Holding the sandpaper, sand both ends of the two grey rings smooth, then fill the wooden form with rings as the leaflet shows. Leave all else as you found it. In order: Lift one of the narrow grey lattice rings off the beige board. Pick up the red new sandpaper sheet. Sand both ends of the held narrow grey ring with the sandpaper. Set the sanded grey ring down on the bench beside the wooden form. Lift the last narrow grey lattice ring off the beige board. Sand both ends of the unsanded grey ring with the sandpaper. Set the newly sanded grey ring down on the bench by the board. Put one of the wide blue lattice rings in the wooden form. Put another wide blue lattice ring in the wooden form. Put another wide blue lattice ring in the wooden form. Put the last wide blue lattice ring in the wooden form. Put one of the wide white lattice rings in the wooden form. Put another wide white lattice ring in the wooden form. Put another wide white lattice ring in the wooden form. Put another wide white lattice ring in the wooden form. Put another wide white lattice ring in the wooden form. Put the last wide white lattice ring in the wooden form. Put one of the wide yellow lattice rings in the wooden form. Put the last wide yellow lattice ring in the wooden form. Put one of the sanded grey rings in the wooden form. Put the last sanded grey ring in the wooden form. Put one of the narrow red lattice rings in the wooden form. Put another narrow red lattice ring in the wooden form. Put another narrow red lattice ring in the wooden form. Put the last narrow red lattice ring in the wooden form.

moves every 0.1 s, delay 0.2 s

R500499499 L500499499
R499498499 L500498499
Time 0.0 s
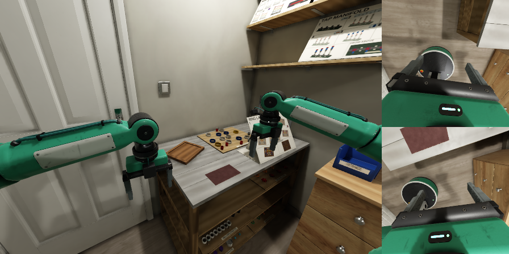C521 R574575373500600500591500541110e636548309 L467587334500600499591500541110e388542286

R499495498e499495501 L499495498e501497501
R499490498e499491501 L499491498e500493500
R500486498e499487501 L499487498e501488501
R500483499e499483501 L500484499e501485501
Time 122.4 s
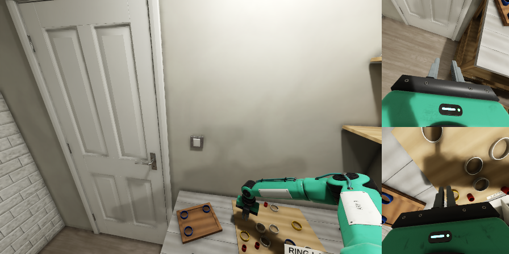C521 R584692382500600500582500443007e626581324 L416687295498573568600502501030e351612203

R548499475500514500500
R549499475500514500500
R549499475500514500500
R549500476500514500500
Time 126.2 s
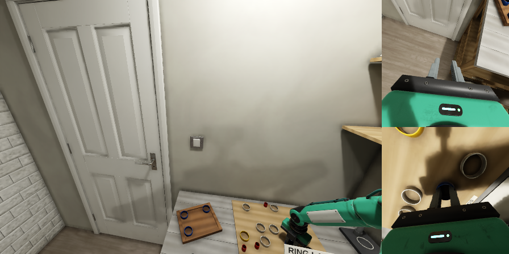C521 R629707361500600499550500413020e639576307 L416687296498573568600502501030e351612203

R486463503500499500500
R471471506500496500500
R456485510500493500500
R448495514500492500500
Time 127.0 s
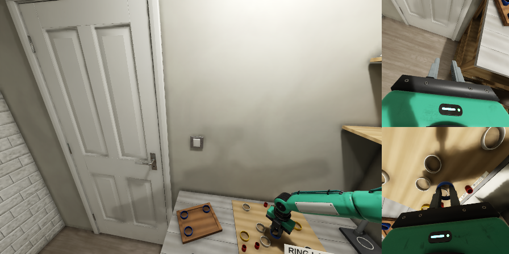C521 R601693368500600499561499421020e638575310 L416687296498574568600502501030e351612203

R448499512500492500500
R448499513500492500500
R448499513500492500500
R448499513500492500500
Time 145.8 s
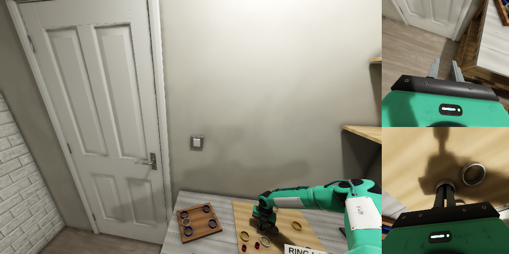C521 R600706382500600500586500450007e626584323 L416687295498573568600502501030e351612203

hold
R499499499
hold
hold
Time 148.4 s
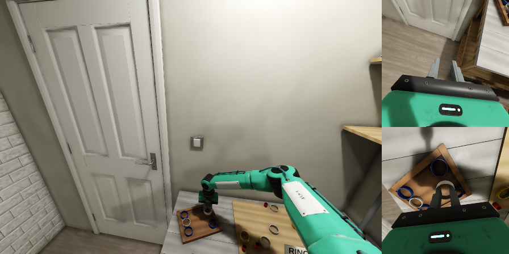C521 R519693400501600499599499489021e579591349 L416688295498573568600502501030e351612203

R463512506500494501500
R479517504
R491516502501499500500
R499510500
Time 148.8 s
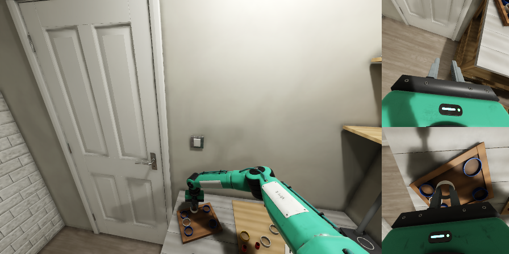C521 R502696403500600499600500499021e563596351 L416687295498573568600501501030e351612203

hold
hold
hold
hold
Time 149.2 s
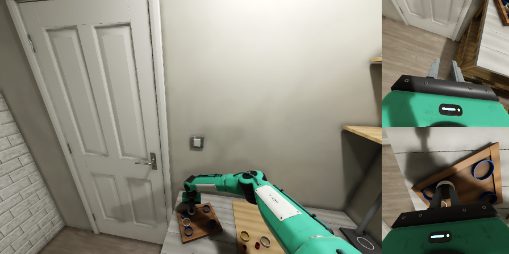C521 R500700404500600500600500499021e561598350 L416687295498573568600501501030e351612203

hold
hold
R502499499
hold
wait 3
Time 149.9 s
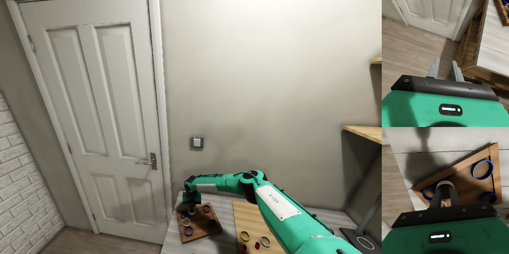C521 R501700404500600500600500499021e562598350 L416687295498573568600501501030e351612203

R501500497
R502502497
R502504498
R501504499
R500504499
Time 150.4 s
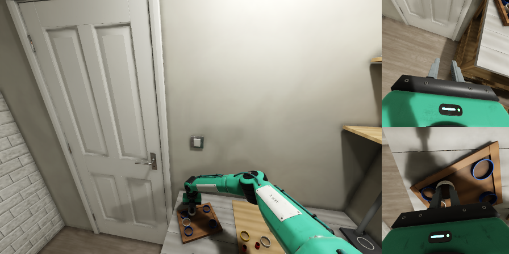C521 R501701403500600500600500499021e562599350 L416687295498573568600501501030e351612203

R500504499
R500504500
R500504500
R500504500
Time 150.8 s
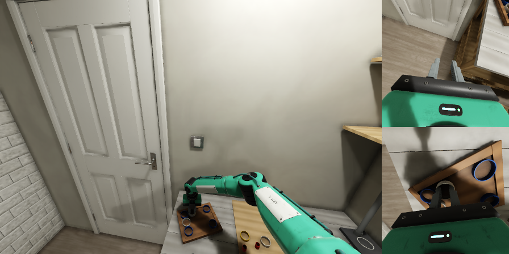C521 R501703404500600500600500499021e561600349 L416687295498573568600501501030e351612203

R500503499
hold
hold
R501499499500500500496
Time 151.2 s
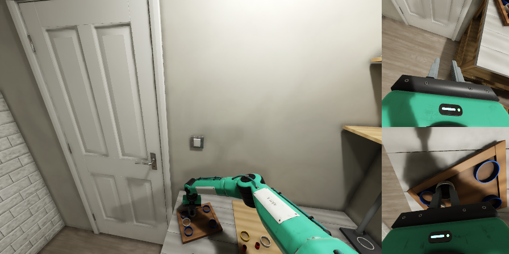C521 R501705403500600500600500499021e560602349 L416687295498573568600501501030e351612203

hold
hold
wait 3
R501490499500500500492
R502480499e505487504
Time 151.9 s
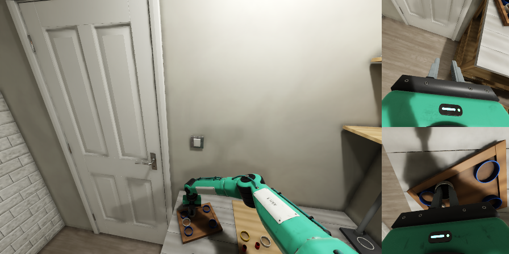C521 R501705404500600500600500499017e560602349 L416687295498573568600501501030e351612203

R507469497500501500500e515478506
R515465494500503500500
R531474488500507500500
R544489482500510500500
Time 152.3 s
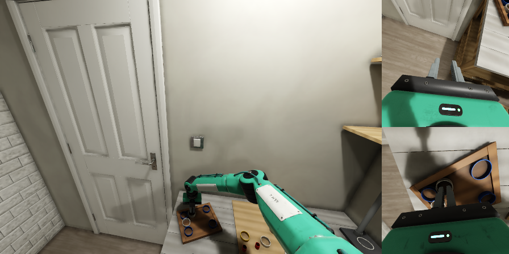C521 R503696403501600500600499498007e567593351 L417688295498573568600501501030e351612203

R552498479500512500500
R552500479499512500500e547491487
R551500479499512500500e542490487
R550500479500511500500
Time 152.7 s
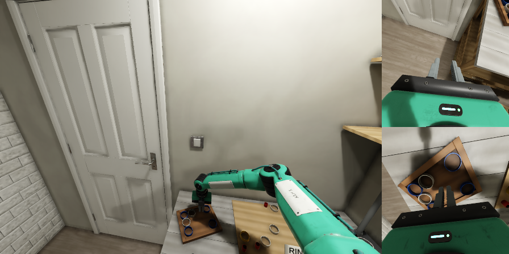C521 R523691395501600500598499481007e588589347 L416687295498573568600502501030e351612203

R551500478500511500500
R551500478500512500500
R551500479500512500500
R551500479500512500500
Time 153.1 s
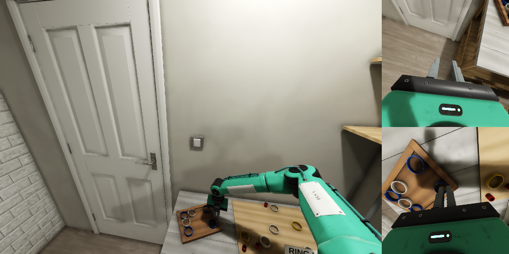C521 R542692387500600500594500467007e606585339 L416688295498573568600501501030e351612203

R550500479499512500500
R551500479499511500500e532490475
R551500479500511500500e530487475
R550499479500512500500
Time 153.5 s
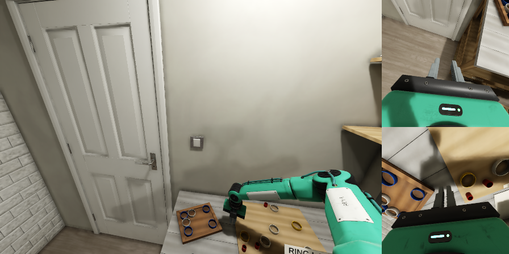C521 R565692378500600499586500450007e621582328 L416687295498573568600502501030e351612203

R550499478500512500500
R550500479500511500500
R546505481500511499500
R539509483500510499500
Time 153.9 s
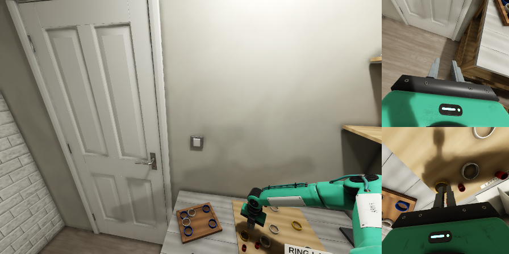C521 R587692369500600500577500436007e633577316 L416687295498573568600502501030e351612203

R525513489500506500500
R512514494
R502510498
R500503499
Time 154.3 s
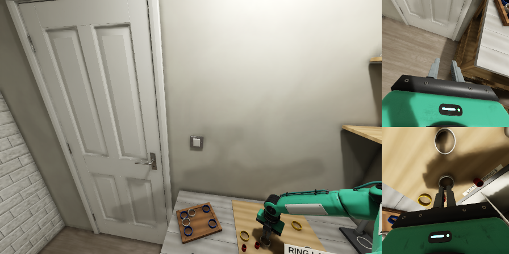C521 R598697365500600500570500429007e636576312 L416687296498573568600502501030e350612204

hold
hold
hold
hold
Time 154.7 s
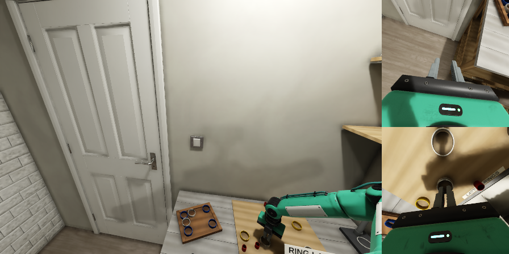C521 R598699365500600500570500429007e636577312 L416687296498573568600502501030e351612203

R499499499
R498499499
hold
hold
hold
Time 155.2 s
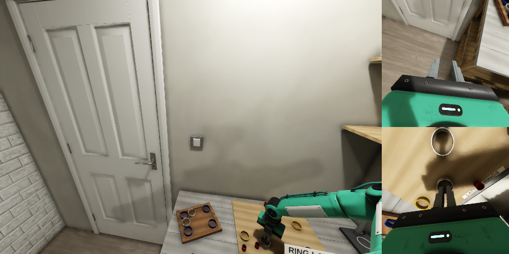C521 R598699365500600500570500429007e636577312 L416687296498573568600502501030e350612203

R500506499
R499513499
R499516499
R499514499
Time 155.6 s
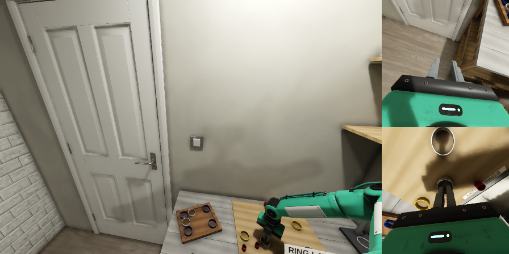C521 R598702365500600499570500429007e635578314 L416687296498573568600502501030e350612203

R500509499
R500503499500500500517
R500500499
R499500499
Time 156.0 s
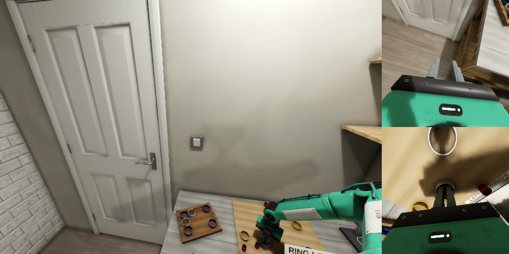C521 R598706365500600499570500429015e633580315 L416687295498573568600502501030e350612203

hold
hold
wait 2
R500491499
R499481499
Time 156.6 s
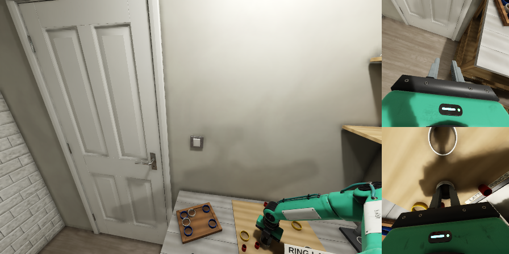C521 R598706365500600499570499429020e633580316 L416687296498573568600502501030e351612203

R494469500
R485463501
R469471505500498500500e497494505
R454486507500496500500e485502520
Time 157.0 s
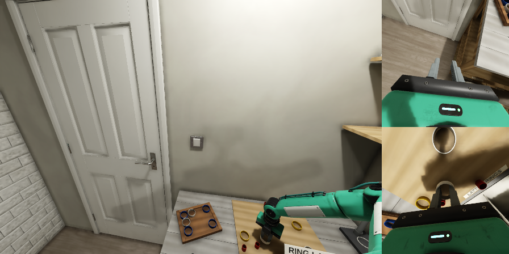C521 R593694366500600500570500429020e636576312 L416687296498573568600502501030e350612204

R446496509500495500500
R446499508500495500500
R445499508500495500500
R446499507500495500500
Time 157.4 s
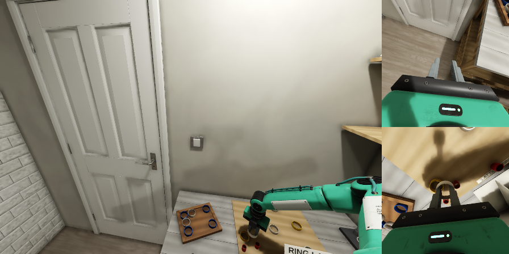C521 R575692369500600499575500433020e629579321 L416687295498574568600502501030e351612203

R446498508501496500500e467510529
R446499508501496500500e464509529
R446499509500495500500e463509527
R446499508500495500500e462510525
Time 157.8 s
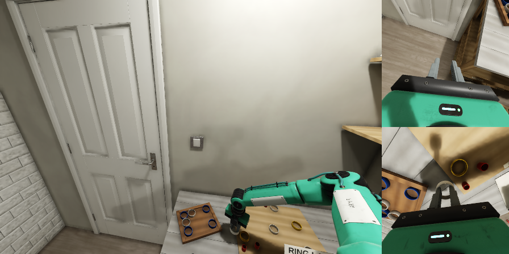C521 R552692373500600500579500438020e616583332 L416687295498573568600502501030e351612203

R446499508500496501500e461510523
R447499508500496500500e458509522
R446498508500496500500e456509520
R447500507501495500500e455509518
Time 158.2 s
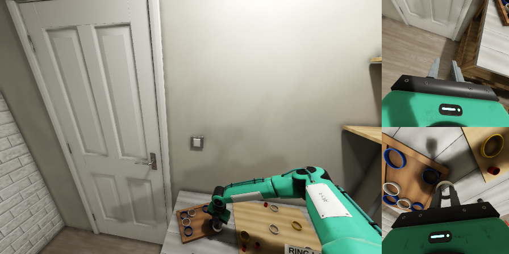C521 R527692377501600499583499444020e600587342 L416687295498573568600502501030e351612203

R454506506501496500500
R463512506500497501500
R478516503500498501500
R491516501
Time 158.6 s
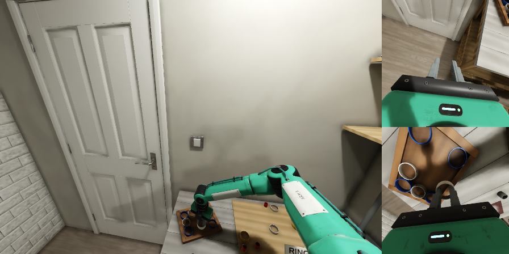C521 R510695379501600499586499448020e583591348 L416687295498573568600501501030e351612203

R499510499
R500503499
hold
hold
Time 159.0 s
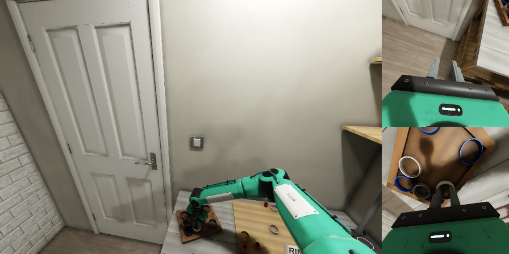C521 R507699380500600500586500449020e580595348 L416687295498573568600502501030e351612203

hold
hold
R502499499
hold
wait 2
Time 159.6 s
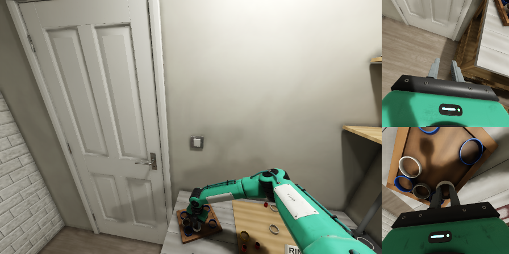C521 R508699380500600500586500449020e580595348 L416687295498573568600501501030e351612203

R501500500500500499500
R501500501500500498500
R501501501499500498500
R501502500
R500504499
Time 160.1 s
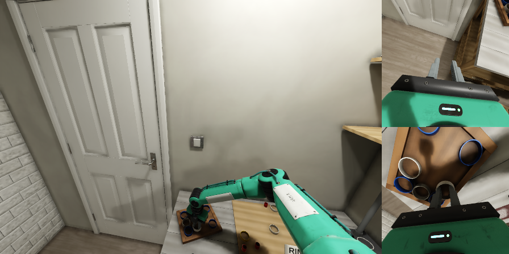C521 R508700380502600499586498449020e579595348 L416687295498573568600501501030e351612203

R500504499
R501504499
R501504499
R501504498
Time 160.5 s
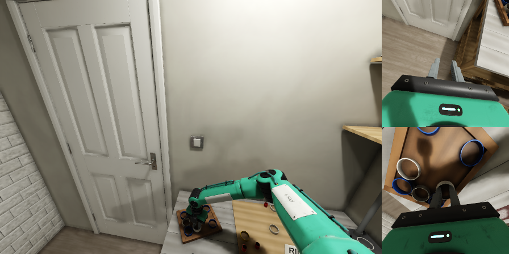C521 R508702380502600499586497449020e578596348 L416687295498573568600501501030e351612203

R500504498
R501503499
hold
R501500499
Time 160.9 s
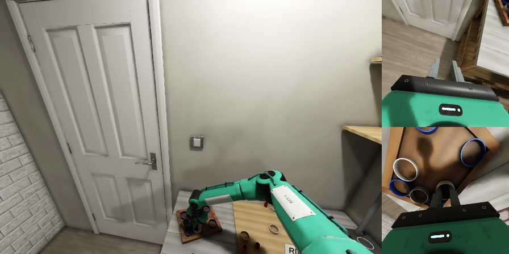C521 R508704380502600499586497449020e577597348 L416687295498573568600501501030e351612203

R500500499501500500496
hold
R500499499500500500500
hold
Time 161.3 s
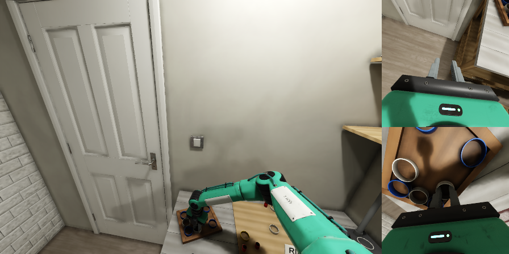C521 R508704380502600499586498449016e577597348 L416687295498573568600501501030e351612203

hold
hold
R501490499500500500492
R502479499e505487503
